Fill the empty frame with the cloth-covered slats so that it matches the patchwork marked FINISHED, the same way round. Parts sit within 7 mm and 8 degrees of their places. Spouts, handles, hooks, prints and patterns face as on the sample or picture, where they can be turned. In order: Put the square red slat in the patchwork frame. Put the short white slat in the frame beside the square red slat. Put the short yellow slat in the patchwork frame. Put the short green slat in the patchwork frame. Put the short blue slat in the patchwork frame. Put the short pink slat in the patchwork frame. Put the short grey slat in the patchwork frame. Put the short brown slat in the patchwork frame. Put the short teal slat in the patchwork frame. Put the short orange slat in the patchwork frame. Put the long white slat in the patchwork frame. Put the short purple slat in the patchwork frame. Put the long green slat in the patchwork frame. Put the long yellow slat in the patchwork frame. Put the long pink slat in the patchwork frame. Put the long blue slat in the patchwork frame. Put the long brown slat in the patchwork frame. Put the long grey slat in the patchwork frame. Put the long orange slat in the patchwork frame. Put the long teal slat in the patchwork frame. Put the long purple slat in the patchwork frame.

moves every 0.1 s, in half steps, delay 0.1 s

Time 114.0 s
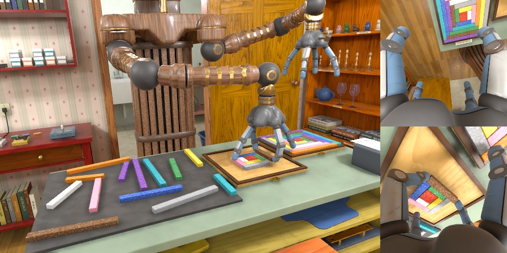C515 R562590483500600500536500407099t500441679i627500671m500559679r373500672e457514485 L631526559500600500441500420195t500610679i610500679m500390679r390500679e628469663

R494508502
R493504500
hold
hold
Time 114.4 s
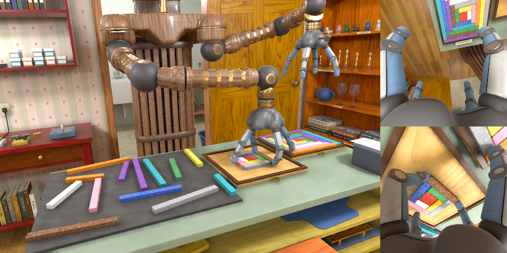C515 R562592482500600500536500407099t500441679i627500671m500559679r373500672e457516485 L631526559500600500441500420195t500610679i610500679m500390679r390500679e628469663

hold
R498498501t500503500m500497500
R498500501t500499500m500499500
Rm500501500
Rt500498500m500502500
R496494501t500498500m500502500
R496488501t500497500m500503500
